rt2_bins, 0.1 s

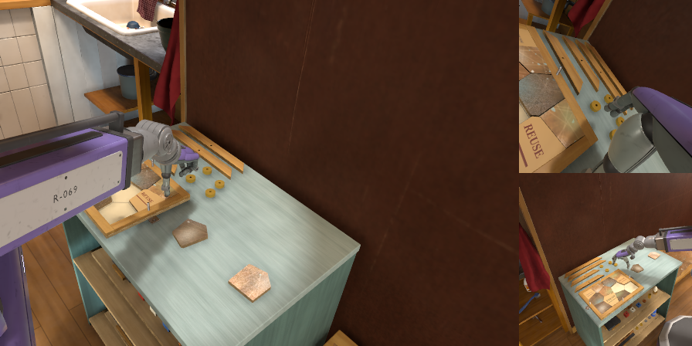R 498 415 81, 4 3 -100, 75 65 5, 89, tips 15 -5 122, 23 99 121, 7 100 123, -9 32 78, -18 32 70. Base. Camera 215 -376 719, 46 67 -58, 86 -50 10

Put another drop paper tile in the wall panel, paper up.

0 130 121 128 128 129 156 12 128 128 128 128 128 128 128 128 128 128 128 128 128 128 128 128 128 128
